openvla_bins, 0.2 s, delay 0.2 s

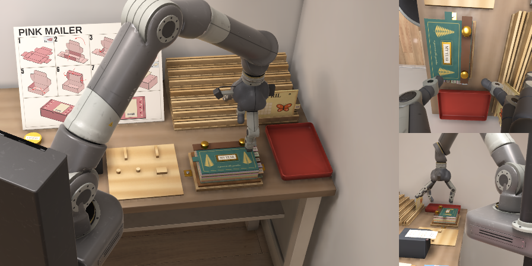R 127 -12 1861, -7 73 68, -16 -68 72, 86, tips 0 -62 176, 30 125 157, 0 47 178, -30 119 162. Base. Camera 1363, 6 -73 -68

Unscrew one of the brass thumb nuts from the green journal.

129 128 128 128 128 128 91 128 132 128 128 128 128 128 122 128 128 128 128 128 128 128
